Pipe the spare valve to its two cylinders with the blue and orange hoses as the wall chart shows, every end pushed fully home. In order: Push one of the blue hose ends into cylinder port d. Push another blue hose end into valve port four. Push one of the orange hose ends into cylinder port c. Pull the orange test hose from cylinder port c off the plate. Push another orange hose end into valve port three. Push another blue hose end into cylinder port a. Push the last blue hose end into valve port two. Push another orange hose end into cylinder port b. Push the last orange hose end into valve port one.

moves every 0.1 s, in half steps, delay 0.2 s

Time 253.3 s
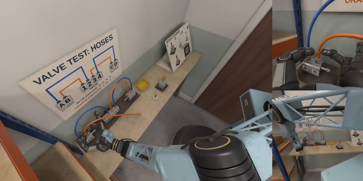C555 R427682297405501530530497595020t500478658i530623658m500521660r470619662e549583255

R513526436519476479500r500503497e516492468
R523524443519480476500
R534520455521484472500r500502498
R550516466520490470500
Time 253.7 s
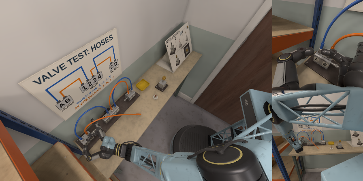C555 R429687284402509515513483598019t500478658i530624657m500520660r470623658e552583249

R559510479521496467500
R567506486521500467500e537438463
R570502493521502467500e542440459
R574500500520504466500e544440462
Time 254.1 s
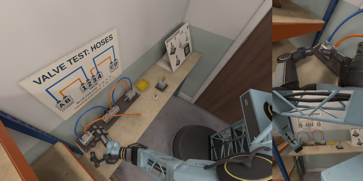C555 R440691278405528512502467594018t500478658i530624657m500520660r470625657e557574243

R578498505520506466500e547440463
R579494509520506466500e548440467
R578490512520504466500e548444467
R576488519518502464500
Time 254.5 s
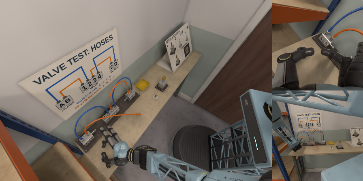C555 R455691278413546519495454589018t500478658i530624657m500520660r470625657e566562235

R575482522518502464500
R571478525518498464500
R567474527516494464500
R560470535513490463500
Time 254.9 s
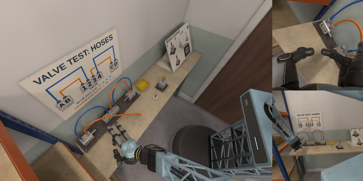C555 R471689282426562526483445582018t500478658i530624657m500520660r470625657e575550230

R554466540510486466500
R549464546505484466500
R546464556501482467500e494408616
R538468562496482471500e490416629
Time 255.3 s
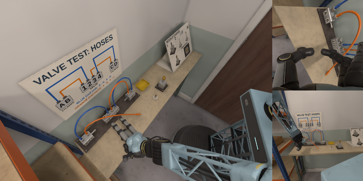C555 R484683288440575526463444574018t500478658i530624657m500520660r470625657e579535237

R530478557493488480500
R522486553489492488500
R522492551487494489500e485456628
R523496558485496493500e485464625
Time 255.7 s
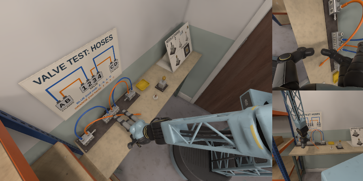C555 R491678298450584520447452570018t500478658i530624657m500520660r470625657e578520258

R525504564482502499500e484478621
R525512568478506501500e483488619
R525520574476510505500e479500610
R526528580474514509500e474512603
